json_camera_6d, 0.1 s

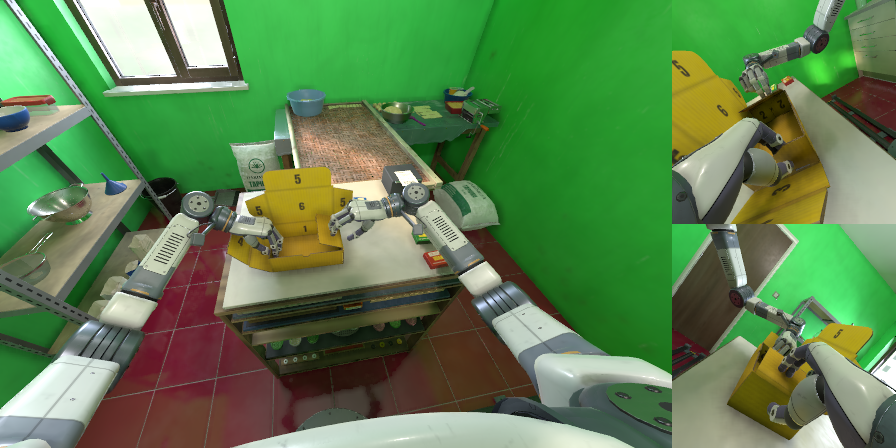R 18 28 645, -61 61 50, -78 -33 -53, 47, tips 15 15 124, 23 77 125, 6 76 124, -10 40 66, -22 39 60. L -185 83 654, 30 74 60, -94 33 6, 0, tips 16 -42 124, 25 -54 126, 7 -56 126, -10 -43 56, -22 -42 50. Base. Head -9 46. Camera 572, 0 -70 -72
{"right": {"position": [0.018, 0.028, 0.645], "rotation": [0.159, 0.716, -0.679, -0.778, -0.333, -0.533], "gripper": 0.047, "thumb": [0.015, 0.015, 0.124], "index": [0.023, 0.077, 0.125], "middle": [0.006, 0.076, 0.124], "ring": [-0.010, 0.040, 0.066], "little": [-0.022, 0.039, 0.060]}, "left": {"position": [-0.185, 0.083, 0.654], "rotation": [0.150, 0.582, -0.800, -0.943, 0.328, 0.062], "gripper": 0.000, "thumb": [0.016, -0.042, 0.124], "index": [0.025, -0.054, 0.126], "middle": [0.007, -0.056, 0.126], "ring": [-0.010, -0.043, 0.056], "little": [-0.022, -0.042, 0.050]}, "base": [0.000, 0.000, 0.000], "head": [-0.149, 0.801]}

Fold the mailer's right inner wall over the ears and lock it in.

{"right": {"position": [0.001, 0.039, 0.655], "rotation": [0.160, 0.713, -0.682, -0.809, -0.301, -0.505], "gripper": 0.050, "thumb": [0.015, 0.015, 0.124], "index": [0.024, 0.080, 0.126], "middle": [0.006, 0.080, 0.125], "ring": [-0.010, 0.040, 0.066], "little": [-0.021, 0.039, 0.060]}, "left": {"position": [-0.186, 0.092, 0.661], "rotation": [0.148, 0.562, -0.814, -0.944, 0.325, 0.053], "gripper": 0.000, "thumb": [0.016, -0.056, 0.119], "index": [0.022, -0.043, 0.122], "middle": [0.006, -0.048, 0.122], "ring": [-0.010, -0.043, 0.055], "little": [-0.022, -0.042, 0.051]}, "base": [0.000, 0.000, 0.001], "head": [-0.146, 0.801]}
